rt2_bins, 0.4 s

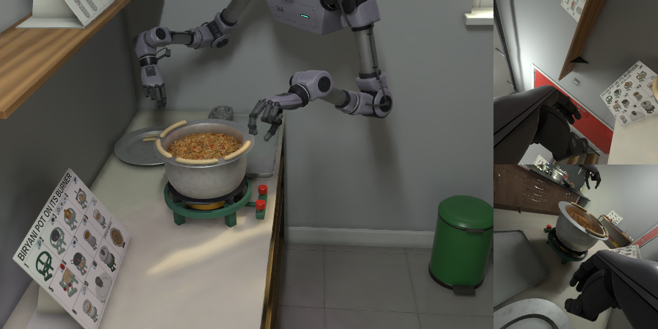R 424 -348 248, -3 1 -100, 37 93 0, 21, tips 15 29 125, 22 65 125, 5 65 125, -11 40 66, -27 38 60. L 497 322 400, 64 16 -75, -76 20 -61, 34, tips 15 -23 124, 23 -71 126, 5 -72 126, -11 -40 66, -27 -38 59. Base. Camera 1375 1400 1122, -52 -68 -51, -78 62 -4

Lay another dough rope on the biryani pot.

0 118 72 65 130 129 98 200 128 128 128 128 128 128 128 128 128 128 128 128 128 128 128 128 128 128 128 128 128 165 128 128 128 128 128 128 128 128 128 128 128 128 128 128 128 128 128 128
